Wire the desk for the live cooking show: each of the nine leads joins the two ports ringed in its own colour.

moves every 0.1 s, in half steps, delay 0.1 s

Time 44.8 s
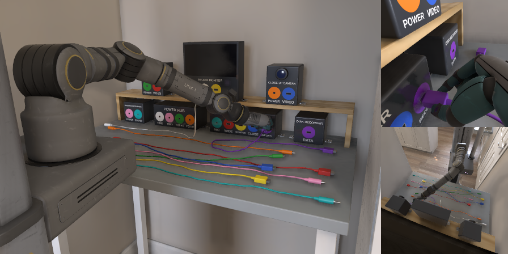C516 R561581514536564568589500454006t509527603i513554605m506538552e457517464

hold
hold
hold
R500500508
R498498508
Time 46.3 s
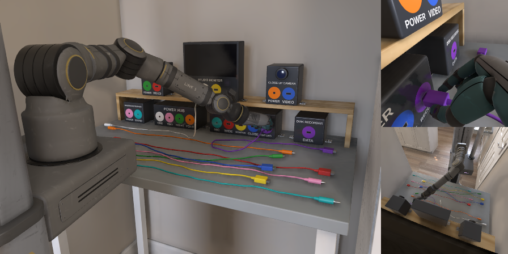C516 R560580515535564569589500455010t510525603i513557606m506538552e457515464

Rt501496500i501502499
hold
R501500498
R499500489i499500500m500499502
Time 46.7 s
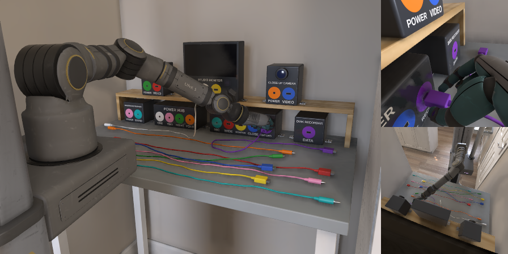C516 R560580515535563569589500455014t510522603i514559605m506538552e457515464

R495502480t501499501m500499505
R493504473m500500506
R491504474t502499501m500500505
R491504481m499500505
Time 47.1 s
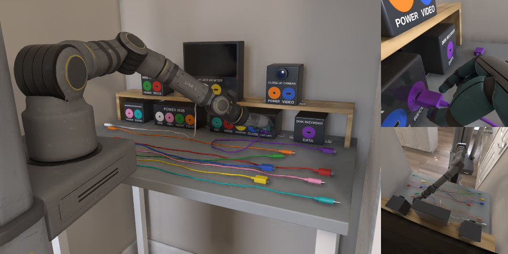C516 R559581512535563569589500455015t511521604i513559605m506537558e459510463

R494502486m499499504
Rm500500502
Rm500500502
hold
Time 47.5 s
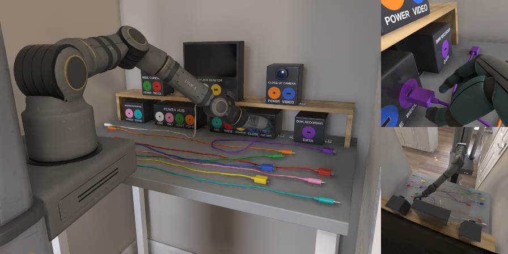C516 R558581510535563569589500455015t512520604i513559605m505536561e459508463

Rm500500501
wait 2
R500502500t500504500i500496500
R500504500
Rt500504500i500496500
Rt500503500i500496500
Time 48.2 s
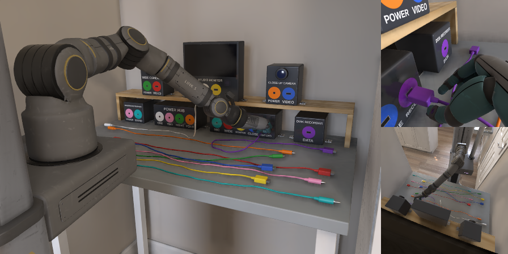C516 R558582510535564569589500455010t513523604i513556605m505536562e459508463

R501498502t500503500i500496500
R503494505t500503500i500495500
R504494509t500503500i500495500
R504498514t500503500i501495500
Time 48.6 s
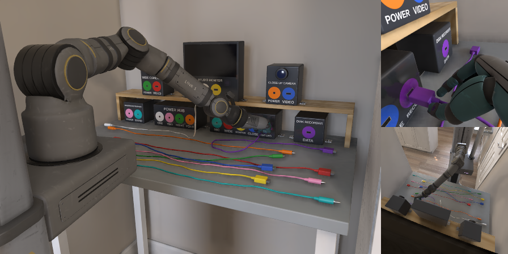C516 R559581511535564569589500455004t513527604i513550605m505536562e459509463

R507500519t500504500i501495500
R508500523i501494500
R506500524t501504500i501493499
Rt502504500
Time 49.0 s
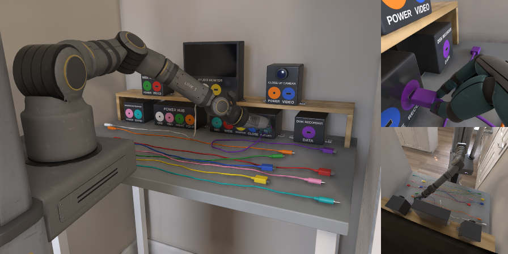C516 R560582511536564568589500454000t510530604i513550607m505536562e458512464

R500498515t503504500i501492498
R498498508t503505500
R496498505t503505500
R497498503t503502500
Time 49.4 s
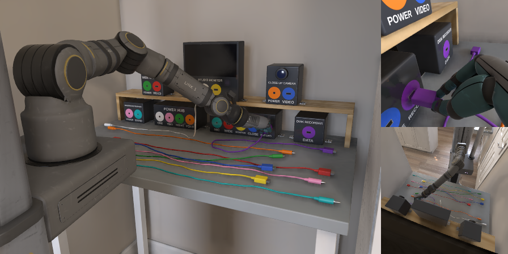C516 R559581511536564568589500454000t510532605i513550607m505536562e458511464

R497498503t503506498i502488497m500500499
Rt503508496i503485495m500500497
hold
R501500504t502510497m500500497
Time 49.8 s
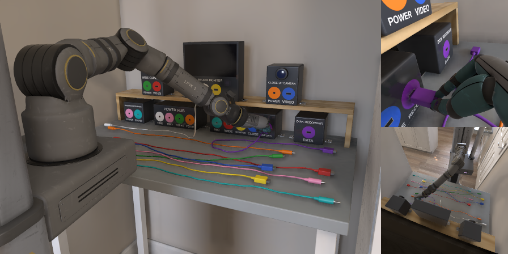C516 R559581511535564568589500454000t512531604i514547607m505537560e459509463

Ri502486495m500500497
hold
hold
R500496508m500500497
R498492508
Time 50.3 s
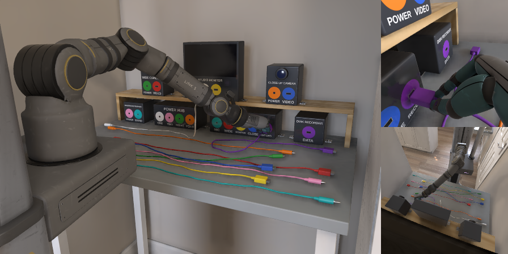C516 R559581511535564569589500454000t512532605i514548607m505537557e459509463

hold
Rm500500498
hold
hold
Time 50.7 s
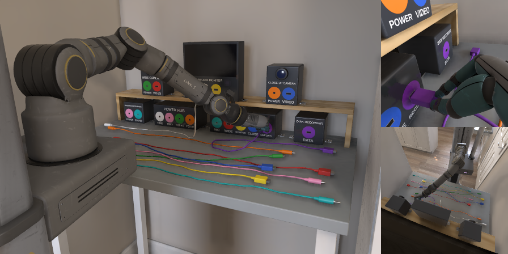C516 R558580511536564568589500454000t512532605i514548607m505537554e458509463

R503500513m500501499
R505500518
R506500524
R506500529
hold
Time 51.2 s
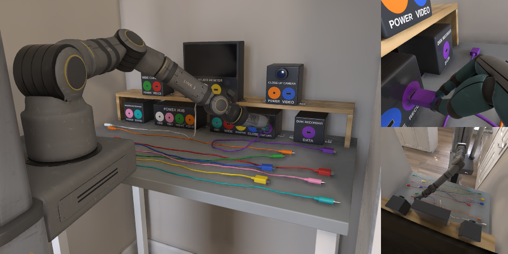C516 R559580511536564568589499454000t510532605i513548607m505538553e457511464

R503502519
R501500511
R499498504
R496498499
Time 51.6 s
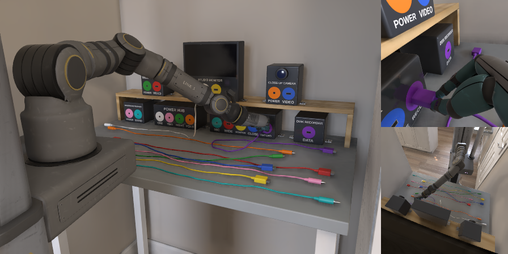C516 R559580512536564568589500454000t511532605i513548607m505538553e457512464

R497498497
hold
hold
hold
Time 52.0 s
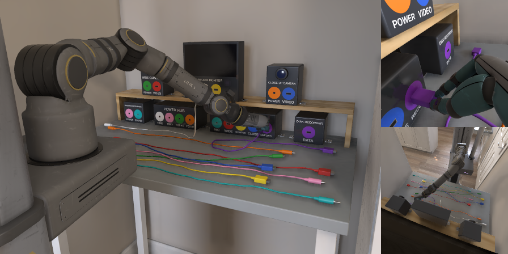C516 R559580512535564569589499454000t512532605i514548607m505538553e458509464

hold
R496496499t501508497i501488496m500500501
R495494496t500502499i500495498m500499504
R495494495t500494500i499504499m500501506
R494490492t500491500i500507499m500499505
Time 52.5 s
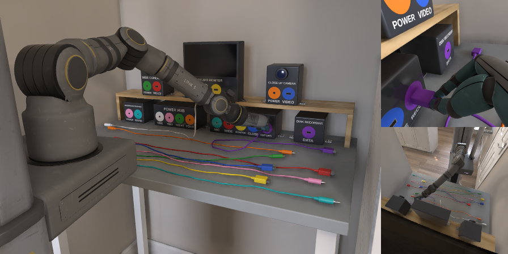C516 R558580511535564569589499455000t513533605i513548607m505537554e458509463

R490468476t500491500i499509499m500500503
R479444463i499506500m500500502
R460420466500492500500t500498500i500502500m500500502
R439410481499482502500
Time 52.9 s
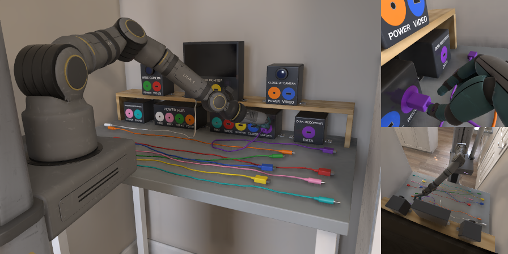C516 R556574507535563569589499455010t513524604i513555605m506537560e458496461

R422404503499472502500m500500502
R412404519499466502500
R404406529499462502500m500500501
R401410534499460502500
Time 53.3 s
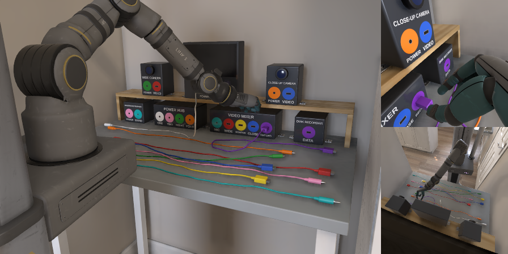C516 R543558507524564573595500468010t513524605i513555605m506537562e455476450

R397420540501458502500
R394432543501458502500
R391446548501458502500
R386460551499456502500
